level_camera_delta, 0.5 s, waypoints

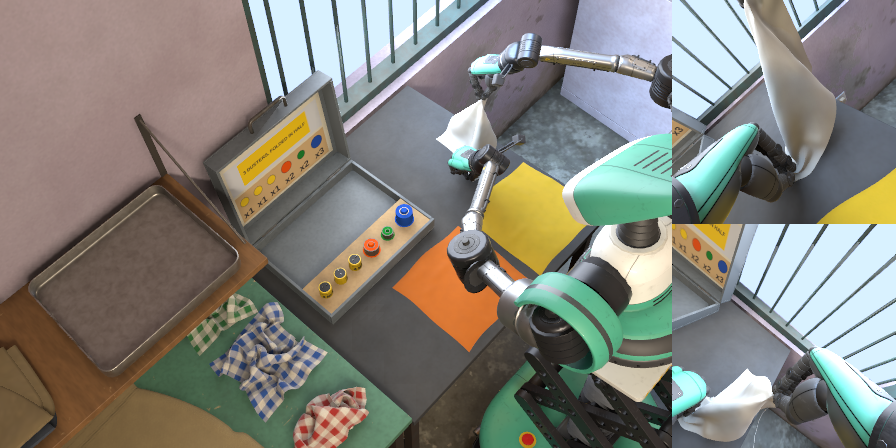R 224 1554 1404, -4 100 -3, -78 -2 62, 0, tips 16 37 123, 22 46 124, 6 43 124, -10 43 56, -22 42 51. L 192 1735 1284, 3 100 5, 57 2 -82, 0, tips 14 -33 124, 23 -44 123, 6 -43 124, -10 -43 56, -22 -42 51. Base. Camera 1751, -8 83 55, 100 10 0

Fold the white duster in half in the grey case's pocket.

R512531499498506498500t502524489i497489495m498491494r500500500l500500500 L493495487500500500500t504473489i496510495m498510494r500501501l501501500 B500500500
